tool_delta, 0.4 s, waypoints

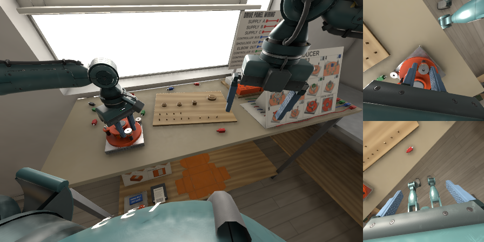R 181 206 260, 0 100 0, 97 0 -26, 110. L -190 343 319, 0 100 0, -63 0 -78, 32. Base. Camera 425, 0 68 73, 100 0 0

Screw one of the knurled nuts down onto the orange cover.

R500500500 L500500500500500411488 B500500500
